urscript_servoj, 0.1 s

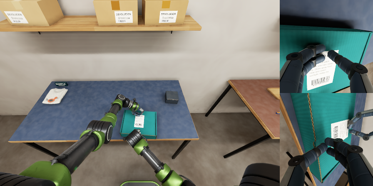R joints -43 -1 96 -7 -90 47, 472 18 102, 74 -7 -67, 67 -2 74, 0, tips 0 -6 145, 12 5 147, -12 6 147. L joints -7 38 32 64 -77 71, 646 2 89, 1 -38 -93, -9 -92 37, 4, tips 0 11 146, 12 -10 147, -12 -9 146. Torso joints 749. Base. Head 0 48. Camera 111 0 953, 67 0 -74, 0 -100 0
servoj([-0.7493, -0.0250, 1.6755, -0.1245, -1.5763, 0.8136]) # right
rq_move(255) # right
set_thumb([0.000, -0.006, 0.145]) # right
set_index([0.012, 0.005, 0.147]) # right
set_middle([-0.012, 0.006, 0.147]) # right
servoj([-0.1224, 0.6713, 0.5563, 1.1243, -1.3523, 1.2452]) # left
rq_move(247) # left
set_thumb([0.000, 0.011, 0.146]) # left
set_index([0.012, -0.010, 0.147]) # left
set_middle([-0.012, -0.009, 0.146]) # left
set_torso([0.749])
set_base([0.000, 0.000, 0.0000])
set_head([0.0008, 0.8366])

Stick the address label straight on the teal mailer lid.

servoj([-0.7991, -0.0633, 1.6752, -0.1265, -1.5437, 0.8676]) # right
set_thumb([0.000, 0.001, 0.142]) # right
set_index([0.012, -0.001, 0.145]) # right
set_middle([-0.012, 0.002, 0.145]) # right
servoj([-0.1221, 0.6766, 0.5369, 1.1256, -1.3450, 1.2314]) # left
rq_move(233) # left
set_thumb([0.000, 0.011, 0.145]) # left
set_index([0.012, -0.012, 0.148]) # left
set_middle([-0.012, -0.021, 0.150]) # left
